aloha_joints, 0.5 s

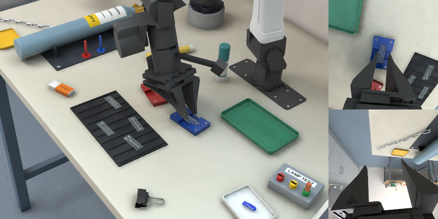R joints 1 -26 123 47 89 -17, 321 -303 147, 58 4 -81, -28 95 -16, 75. L joints 17 6 124 57 105 -64, 300 309 32, -4 28 -96, 99 14 0, 23. Camera 855 946 747, -47 -61 -64, -81 59 3
[0.305, 0.103, 2.162, 1.000, 1.825, -1.111, 0.31, 0.023, -0.460, 2.155, 0.829, 1.549, -0.305, 1.00]

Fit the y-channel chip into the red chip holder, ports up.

[0.260, 0.296, 1.821, 1.120, 1.825, -1.187, 0.31, 0.023, -0.460, 2.155, 0.829, 1.549, -0.305, 1.00]
